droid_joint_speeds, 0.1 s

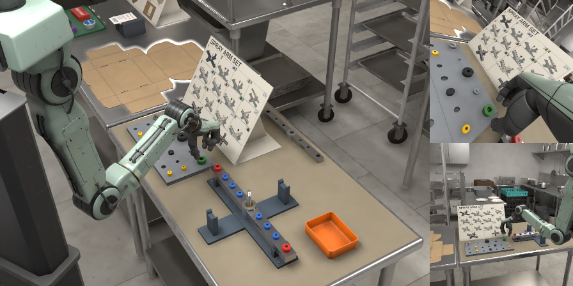R joints 10 1 108 4 -73 -6, 581 -53 80, 1 -1 -100, 100 -6 1, 39, tips 19 26 149, 31 85 150, 8 84 150, -13 48 80. Torso joints 781. Base. Camera -636 -864 1265, 66 42 -62, 50 -86 -4

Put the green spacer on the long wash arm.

[0.00, 0.00, 0.00, 0.00, 0.00, 0.00, 0.75, 0.000, 0.011, 0.000, 0.000, 0.000, 0.000, 0.000, 0.000, 0.000, 0.000, 0.010, -0.007, 0.000, 0.000, 0.000, 0.00]
